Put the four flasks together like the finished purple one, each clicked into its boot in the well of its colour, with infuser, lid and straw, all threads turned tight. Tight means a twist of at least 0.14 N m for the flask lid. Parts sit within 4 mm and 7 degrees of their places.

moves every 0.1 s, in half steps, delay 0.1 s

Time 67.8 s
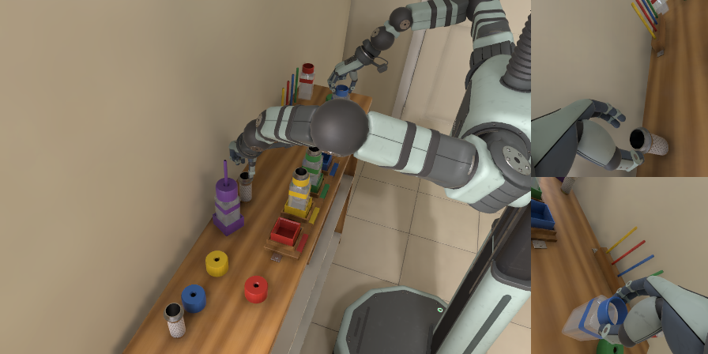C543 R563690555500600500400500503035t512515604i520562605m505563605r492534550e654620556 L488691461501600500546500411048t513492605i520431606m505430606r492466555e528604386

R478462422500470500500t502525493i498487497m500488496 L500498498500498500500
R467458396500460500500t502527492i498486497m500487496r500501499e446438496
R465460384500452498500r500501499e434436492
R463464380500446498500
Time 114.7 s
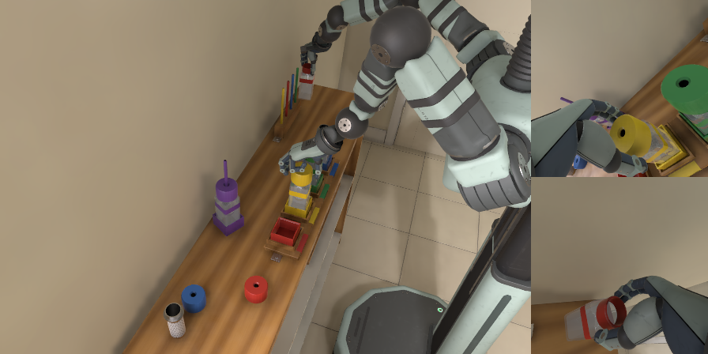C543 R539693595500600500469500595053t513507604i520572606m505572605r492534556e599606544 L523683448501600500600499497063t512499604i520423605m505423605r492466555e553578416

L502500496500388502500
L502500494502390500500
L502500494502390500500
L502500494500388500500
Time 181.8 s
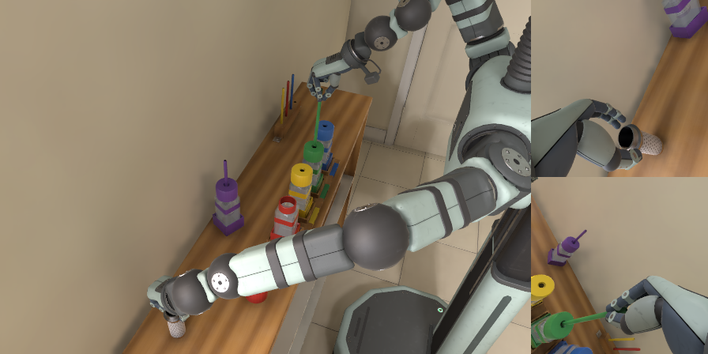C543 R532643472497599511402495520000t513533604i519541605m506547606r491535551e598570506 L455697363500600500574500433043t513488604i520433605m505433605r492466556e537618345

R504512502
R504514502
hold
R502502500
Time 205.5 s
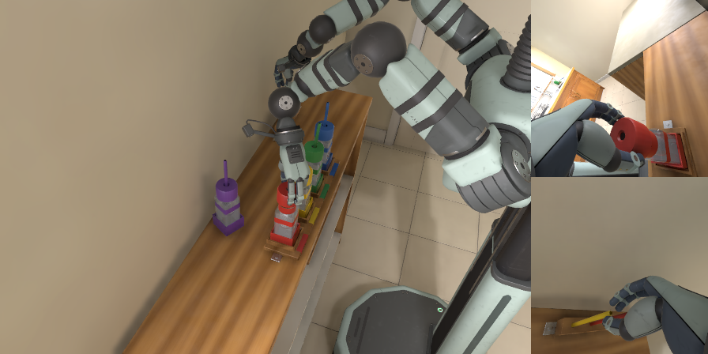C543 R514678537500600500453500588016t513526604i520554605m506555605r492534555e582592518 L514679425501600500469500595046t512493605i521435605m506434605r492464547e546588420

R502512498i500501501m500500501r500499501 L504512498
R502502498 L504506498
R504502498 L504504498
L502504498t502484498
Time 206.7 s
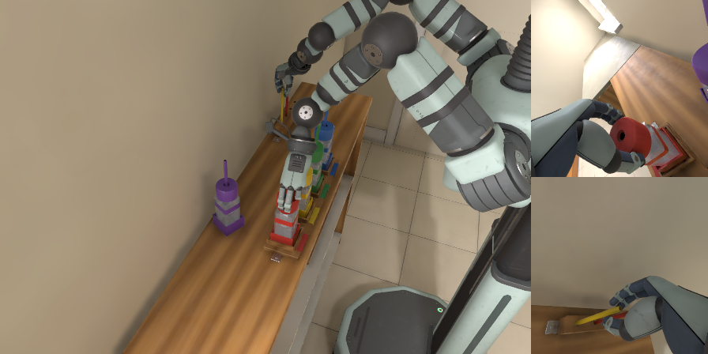C543 R514681538500600500453500588017t513525604i520554606m505554606r492533556e581594519 L514683424500600500544500590046t513494604i521435605m505435605r492464547e553579418

L500504500500572500500
L500502500500550500500
L502502500500542500500
L502504500500538500500
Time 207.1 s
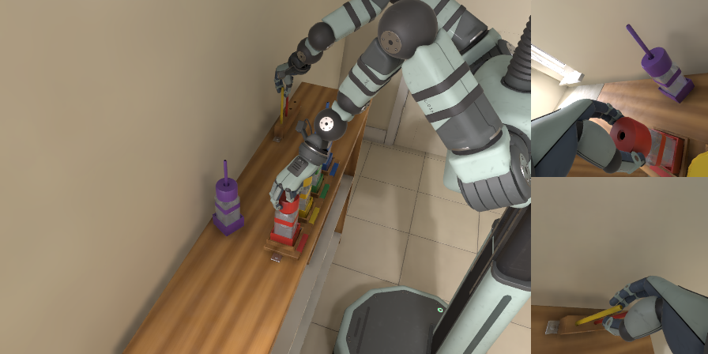C543 R514681537500600500453500588017t513525604i520554606m505554606r492533556e581594518 L513683425500600500583500556046t514494604i521435605m505435605r492464547e555575414

L502502500500540500500
L502502500500554500500
L500504500500576500500t500483499
L500502500500586500500
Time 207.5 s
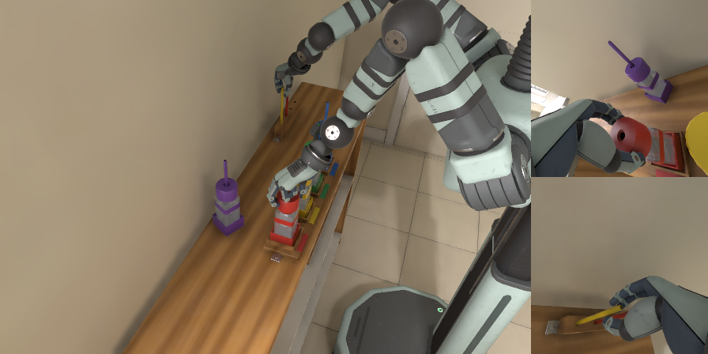C543 R514681538500600500453500588017t513525604i520554606m505554606r492533556e581594519 L513683425500600500597500523046t514494604i521435605m505435605r492464547e554572406

L502502500500566500500
L502502498500540500500
L502502500498530500500
L502502500498528502500
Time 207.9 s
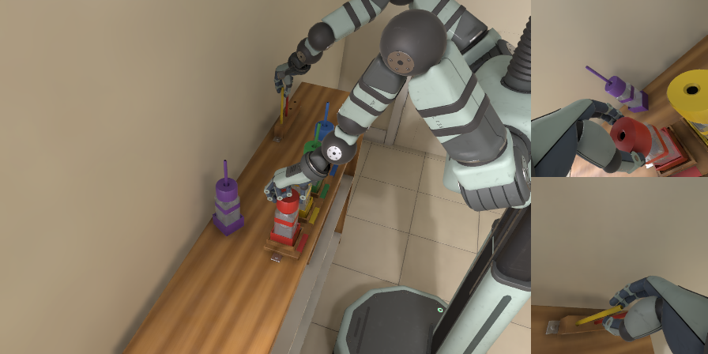C543 R514681537500600500453500588017t513525604i520554606m505554606r492533556e581594518 L513683425501600500598499480046t514494604i521435605m505435605r492464547e550572392

L502502498500528502500
L502502498500528500500
L502502498500528500500
L502502498500528500500e492508466
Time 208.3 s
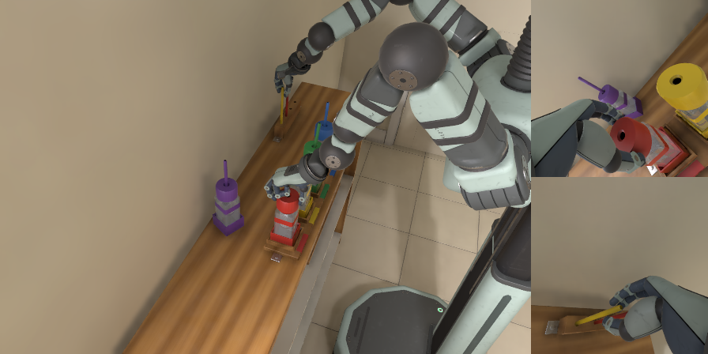C543 R514681537500600500453500588017t513525604i520554606m505554606r492533556e581594519 L513683426500600499592500461046t514494604i521435605m505435605r492464547e548573382

L502502500500538500500e498504474
L502502500498564500500e500504476
L502502500498584500500e494512468
L502502498500602500500
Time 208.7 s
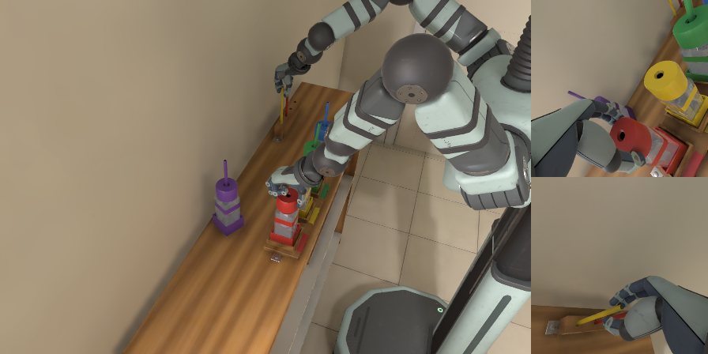C543 R514681537500600500453500588017t513525604i520554606m505554606r492533556e581594519 L513683426500600499571499430046t514494604i521435605m505434605r492464547e549574376

L504502498500612500500
L504502498500618500500
L504502498500620500500
L506502498500622502500
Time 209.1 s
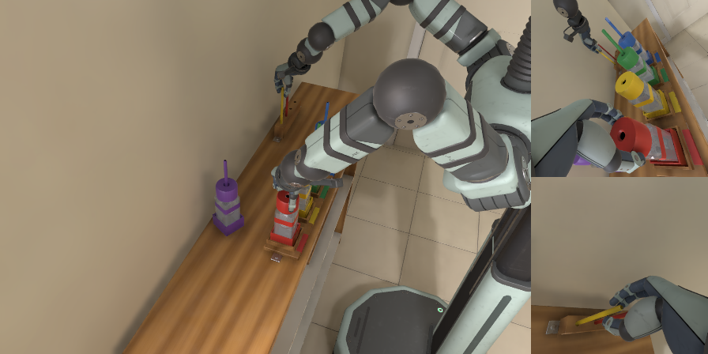C543 R514681537500600500453500588017t513525604i520554606m505554606r492533556e581594518 L514683426500600499497499400046t514493604i521435605m505434605r492464547e543581373

L506502498498620502500
L506504498498622500500
L506504496498620500500t499484498
L504504496498620500500
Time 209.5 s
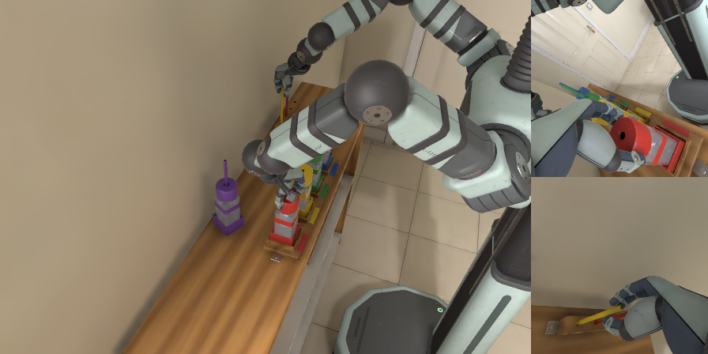C543 R514681537500600500453500588017t513525604i520554606m505554606r492533556e581594519 L514683426499600500421500439046t514493604i521434605m505434605r492464547e537587389

L504504494498620500500
L502504496498612500500
L502504496498600500500
L502502496498576500500
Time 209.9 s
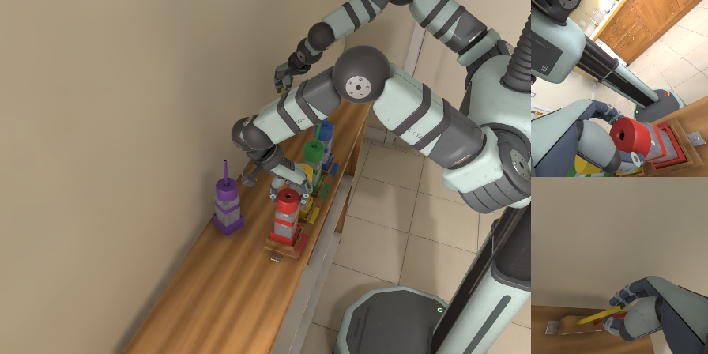C543 R514681537500600500453500588017t513525604i520554606m505554606r492533556e581594519 L515684425500600501402500518046t513493604i521434605m505434605r492464547e540591412

L502502496498554502500
L502502496500530502500
L502502498500512500500
hold
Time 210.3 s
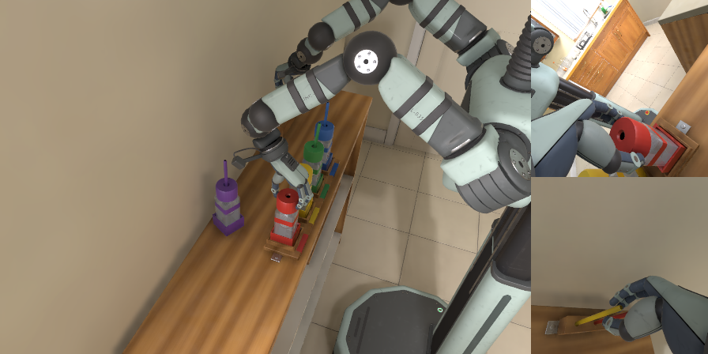C543 R514681538500600500453500588017t513525604i520554606m505554606r492533556e581594519 L515684425500600500413500549046t513494604i521435605m505434605r492464547e544592421

hold
Lt501486500i499506500m500506499
L502500498t500494500i499503500m500503500
Lt500501500i500499500m500499500
L502500498500498500500
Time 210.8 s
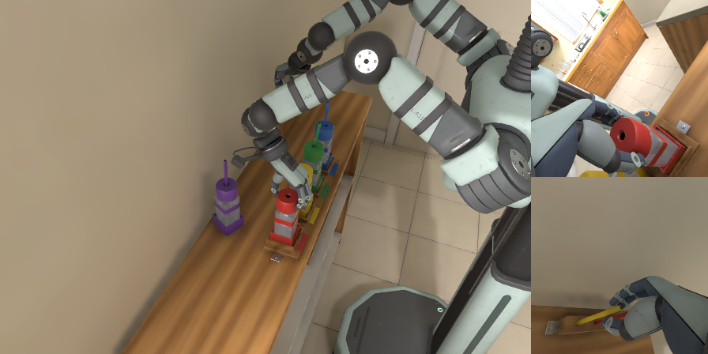C543 R514681537500600500453500588017t513525604i520554606m505554606r492533556e581594519 L515684425500600500413500550048t513495604i520434605m505434605r492464547e544592421

L502500498500482500500i500499500m500499500
L500500498502458502500t500501500i500499500m500499500
R502498498 L500500498502426502500t500502500i500498500m500498500
L502500498502400500500t500505500i500492500m500492500r500501502
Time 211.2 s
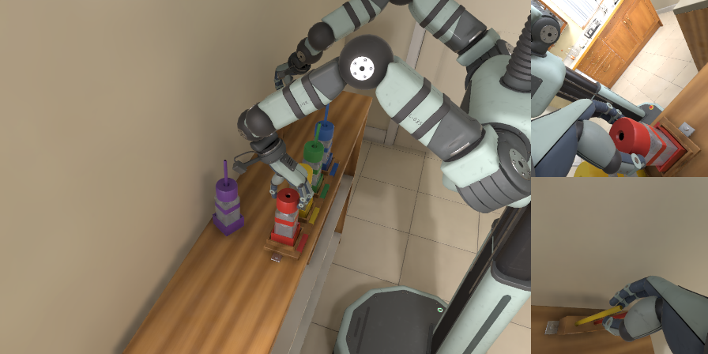C543 R514681538500600500453500588017t513525604i520554606m505554606r492533556e581594519 L514684425499600500402499520052t512496604i521432605m505432605r492464547e539591411

L502500500502388500500t500505500i500490500m500491500r500501504
L502500502502384500500t500502500r500501504
L502498502502384500500t500499500i499497500r500501505
L502498502502386500500r500501504
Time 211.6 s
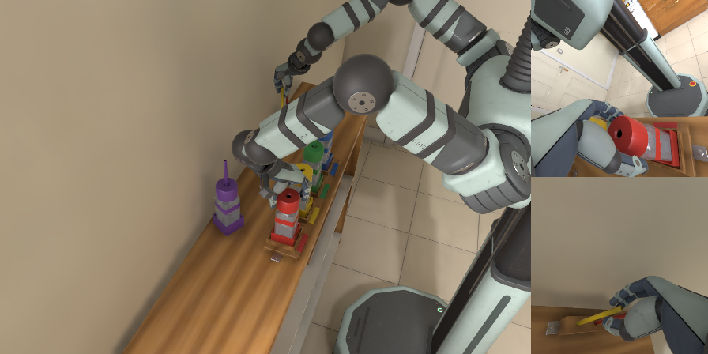C543 R514681537500600500453500588017t513525604i520554606m505554606r492533556e581594519 L514684426499600500420499440064t512500604i520423605m506423605r492465552e537586388

L500498502502384500500r500501504
L500498502502384500500
L500498502502386500500
L498498500502386500500
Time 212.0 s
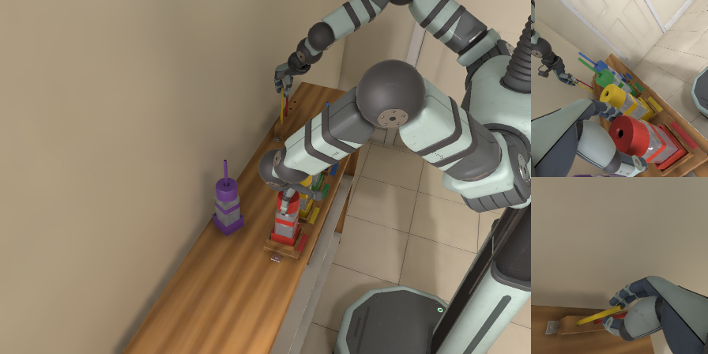C543 R514681537500600500453500588017t513525604i520554606m505554606r492533556e581594519 L514684426500600500494500400063t512499604i520423605m506423605r492466555e543580374

L498498500500384500500
L498498500500388500500
L498498500502398500500e516476550
L500500500502404500500e506488546
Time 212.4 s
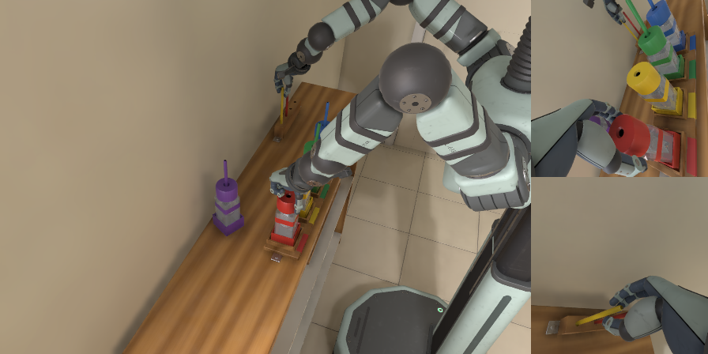C543 R514681537500600500453500588017t513525604i520554606m505554606r492533556e581594519 L514684425501600499569499428063t512499604i520423605m506423605r492466555e549574379

L500500500500412500500e496500548
L500498498500416502500e496504568
L500498496500416502500
L502498496500410500500
